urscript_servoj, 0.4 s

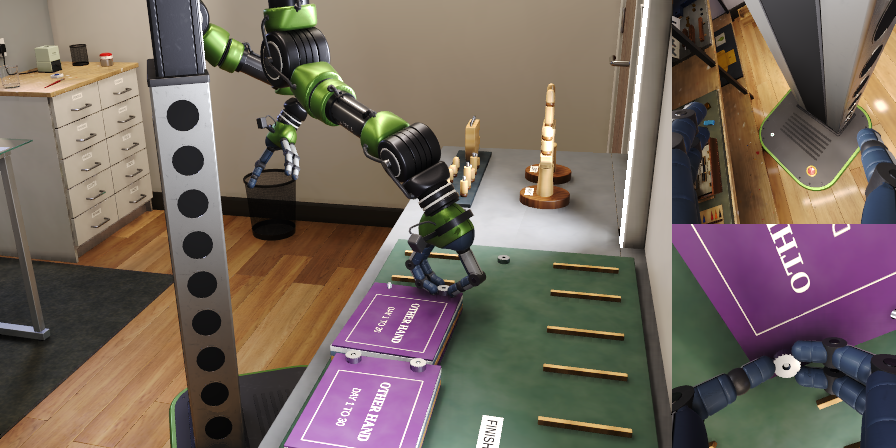R joints 69 -2 80 16 -42 155, 249 -603 50, -1 2 -100, -61 79 2, 13, tips 0 -15 129, 12 15 131, -12 16 130. L joints -1 -31 92 0 -101 -73, 79 134 35, -36 -61 -70, -58 74 -35, 126, tips 0 75 145, 12 -74 147, -12 -74 147. Torso joints 836. Base. Camera -147 -1640 612, 20 91 -37, 97 -23 -4
servoj([1.2036, -0.0300, 1.3943, 0.2801, -0.7298, 2.7059]) # right
rq_move(228) # right
set_thumb([0.000, -0.015, 0.129]) # right
set_index([0.012, 0.015, 0.131]) # right
set_middle([-0.012, 0.016, 0.130]) # right
servoj([-0.0121, -0.5384, 1.5981, 0.0047, -1.7639, -1.2784]) # left
rq_move(0) # left
set_thumb([0.000, 0.075, 0.145]) # left
set_index([0.012, -0.074, 0.147]) # left
set_middle([-0.012, -0.074, 0.147]) # left
set_torso([0.836])
set_base([0.000, 0.000, 0.0000])

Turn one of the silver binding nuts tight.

servoj([1.1770, -0.0371, 1.4028, 0.1512, -0.6830, 2.9126]) # right
rq_move(255) # right
set_thumb([0.000, -0.011, 0.126]) # right
set_index([0.012, 0.010, 0.128]) # right
set_middle([-0.012, 0.011, 0.128]) # right
servoj([-0.0112, -0.5383, 1.5977, 0.0045, -1.7636, -1.2793]) # left
